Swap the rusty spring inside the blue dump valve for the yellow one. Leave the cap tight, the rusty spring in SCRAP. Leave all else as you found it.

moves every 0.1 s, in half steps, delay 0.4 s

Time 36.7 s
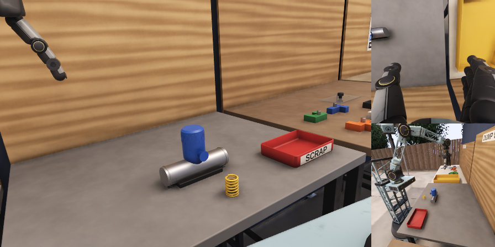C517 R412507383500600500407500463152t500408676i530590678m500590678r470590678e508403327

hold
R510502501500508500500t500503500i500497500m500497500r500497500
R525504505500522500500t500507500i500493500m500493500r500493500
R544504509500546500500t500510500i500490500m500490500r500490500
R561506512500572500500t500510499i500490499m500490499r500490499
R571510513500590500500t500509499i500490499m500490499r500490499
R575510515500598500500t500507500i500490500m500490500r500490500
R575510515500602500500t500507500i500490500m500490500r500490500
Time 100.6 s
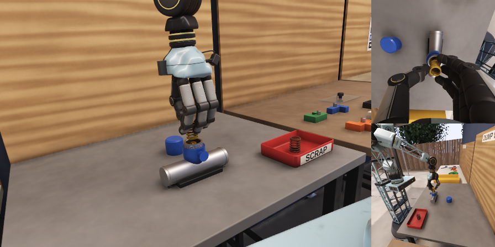C517 R500544402500600500553500415024t500480676i530517677m500528680r470517677e587417351

hold
R500508500t500505499r500499500
R502514499m500493498
R500518500i500499500
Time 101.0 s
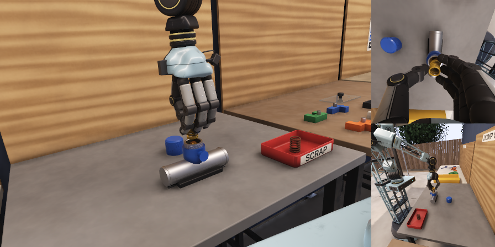C517 R501544402500600500553500415025t500479676i530519677m500527679r470518677e587417351

R500518500
R500518500
R500518500i500501500r500501500
Rt500504498m500494498
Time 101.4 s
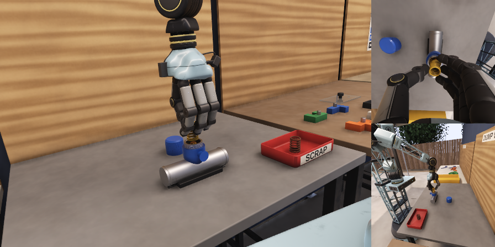C517 R501545402500600500553500415024t500479676i530519677m500527679r470518677e587417352

Rt500503499
hold
R500500500t500504499
Rt500503499m500495499
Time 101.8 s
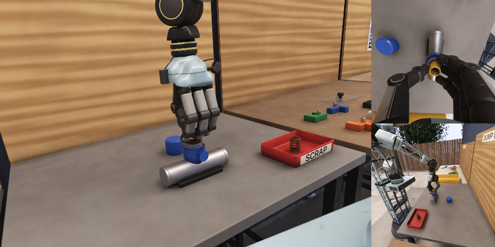C517 R501549402500600500553500415024t500479676i530518677m500527679r470518677e586419354

Rt500501500m500498500
Rt500499500m500501500
Ri500501500r500501500
Rt500499500i500502500m500501500r500502500
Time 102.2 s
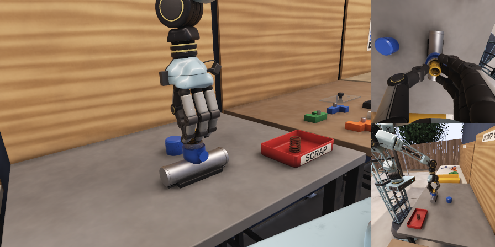C517 R501550402500600500553500415025t500479676i530519678m500528679r470518677e586419354

Rt500499500i500502500r500502500
R500496500t500497500i500504500m500503500r500504500
R500482500t500492500i500507500m500506499r500507500
R500466500t500489500i500510501m500508499r500510501
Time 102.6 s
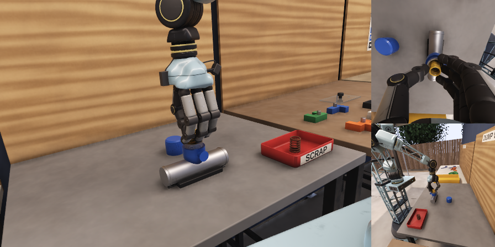C517 R501550402500600500553500415027t500478676i530519678m500529679r470519677e586419354

R497456507t500487500i500512501m500509499r500512501
R493454519t500487499i500512500m500510499r500513500e504496492
R481462551t500487500i500512500m500510500r500513500e496514519
R472474581500502500500t500487500i500512500m500511500r500512500e482530545
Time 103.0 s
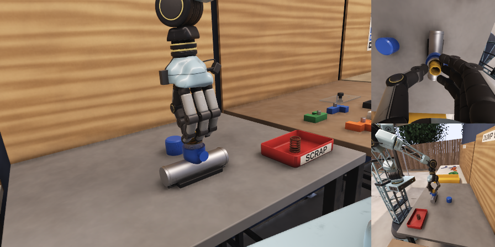C517 R501549402500600500553500415030t500477676i530522678m500531679r470522677e586418353

R464488598t500487500i500512500m500511500r500512500
R464496601
R464502598m500503500
R465508593502502499500
